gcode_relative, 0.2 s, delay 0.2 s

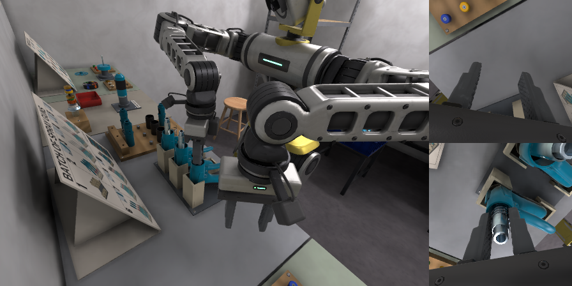R 414 60 154, 0 1 -100, -71 -70 0, 22. L 468 290 184, 0 0 -100, 76 -65 0, 48. Base. Camera 672 426 497, -54 -63 -56, -80 60 8

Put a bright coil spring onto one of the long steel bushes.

T1 G91 G1 X0.0 Y0.0 Z0.0 A0.0 B0.0 C0.0 S12.1
